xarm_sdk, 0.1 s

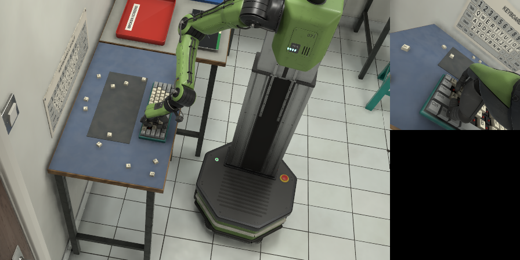R 261 -442 28, -1 1 -100, 11 -99 -2, 10, tips 18 28 107, 18 63 108, 7 44 64, -10 42 57. Base. Camera 1375 -138 1517, -61 -8 -79, -26 96 10
arm.set_servo_cartesian([260.6, -442.3, 27.6, -179.1, 0.5, 6.6])
arm.set_gripper_position(91)
arm.move_thumb(18.0, 28.4, 107.0)
arm.move_index(18.2, 63.2, 108.1)
arm.move_middle(6.6, 44.0, 63.8)
arm.move_ring(-10.0, 42.0, 56.7)
base.move(0.0, 0.0, 0.0)

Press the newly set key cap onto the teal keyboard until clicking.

arm.set_servo_cartesian([260.6, -442.3, 27.4, -179.3, 0.5, 6.6])
arm.set_gripper_position(86)
arm.move_thumb(17.6, 29.4, 106.9)
arm.move_index(17.4, 64.8, 108.5)
arm.move_middle(6.6, 43.0, 71.8)
arm.move_ring(-10.0, 40.0, 63.7)
